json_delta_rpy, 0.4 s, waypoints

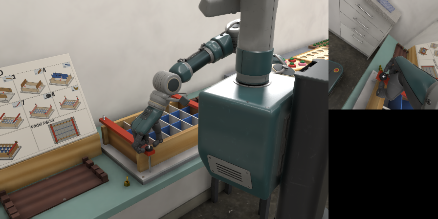R 388 -12 83, -3 -2 -100, 17 99 -3, 19, tips 17 24 106, 17 71 108, 6 44 71, -10 39 62, -22 40 56. Base. Camera -253 630 660, 60 -67 -43, -76 -65 -3

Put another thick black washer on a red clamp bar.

{"arm": {"position": {"x": 0.1, "y": 0.4, "z": 2.4}, "grip": 0.20, "thumb": {"thumb_x": -0.1, "thumb_y": -0.1, "thumb_z": 0.0}, "index": {"index_x": -0.2, "index_y": 0.1, "index_z": -0.1}, "middle": {"middle_x": 0.0, "middle_y": -0.3, "middle_z": 3.0}, "ring": {"ring_x": 0.0, "ring_y": 0.2, "ring_z": 3.2}, "little": {"little_x": 0.0, "little_y": 0.0, "little_z": 2.0}}, "base": {"forward": 0.0, "left": 0.1, "turn_left": 0.0}}
